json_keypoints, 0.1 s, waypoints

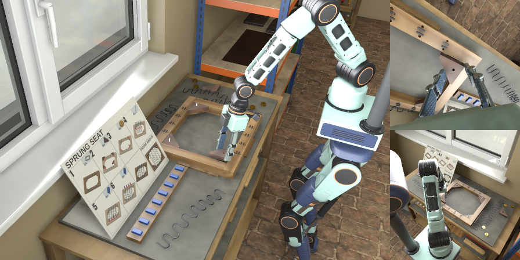R 413 326 93, 12 12 -99, -70 71 0, 56. Base. Camera 125 1468 1070, 27 -75 -60, -93 -38 5
{"arm": {"points": [398.2, 312.5, 211.5, 439.5, 299.3, 93.3, 385.7, 353.5, 93.1]}, "base": [0.0, 0.0, 0.000]}

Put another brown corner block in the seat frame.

{"arm": {"points": [398.0, 311.1, 203.2, 436.2, 302.6, 85.0, 389.2, 350.1, 85.3]}, "base": [-0.1, -0.4, 0.000]}
